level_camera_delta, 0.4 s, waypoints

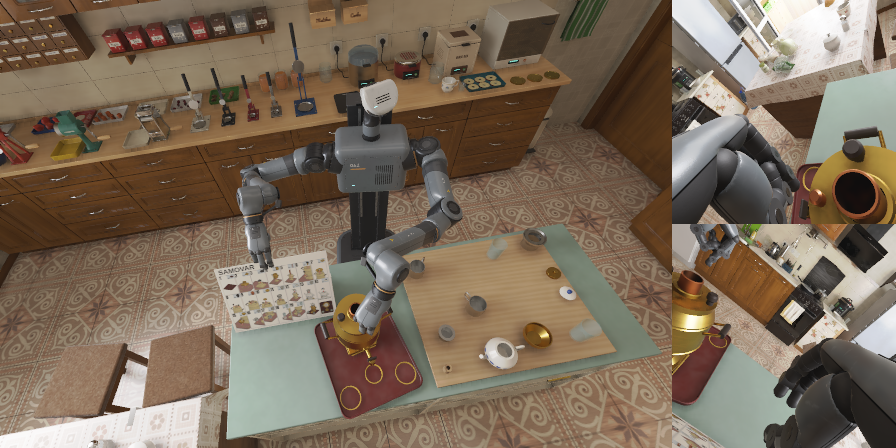R -301 894 534, 3 98 -18, 16 -18 -97, 28, tips 17 25 123, 26 69 125, 6 69 124, -13 40 66. L 17 918 318, -1 100 0, 60 0 80, 0, tips 24 -44 80, 24 -48 124, 6 -44 75, -13 -40 67. Base. Camera 1238, -6 80 60, 100 8 0

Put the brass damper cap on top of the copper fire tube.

R500500500500500500499t500500500i500499500m500500500r500500499 L500500500500500500578t494556542i505448502m500447550r500500500 B500500500
